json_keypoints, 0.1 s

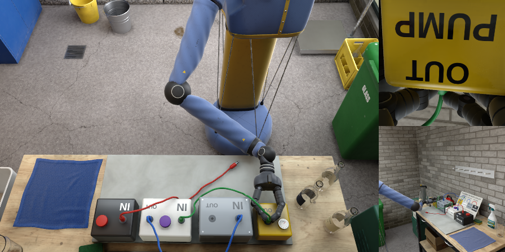R 1012 -97 128, 99 -12 -2, 12 99 1, 7, tips 0 -15 176, 15 16 178, -15 12 178. Base. Camera 1317 -384 1283, -53 -1 -85, 2 100 -2
{"arm": {"points": [892.3, -83.5, 130.3, 1009.9, -110.9, 127.6, 1013.1, -83.9, 127.9], "thumb": [0.0, -15.5, 175.6], "index": [15.2, 16.3, 177.8], "middle": [-15.2, 12.2, 178.3]}, "base": [0.0, 0.0, 0.000]}

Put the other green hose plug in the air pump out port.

{"arm": {"points": [893.8, -82.4, 131.6, 1011.0, -113.3, 128.8, 1014.9, -79.2, 129.2], "thumb": [0.0, -22.5, 176.6], "index": [15.2, 21.3, 177.8], "middle": [-15.2, 21.2, 178.3]}, "base": [0.0, 0.1, 0.000]}
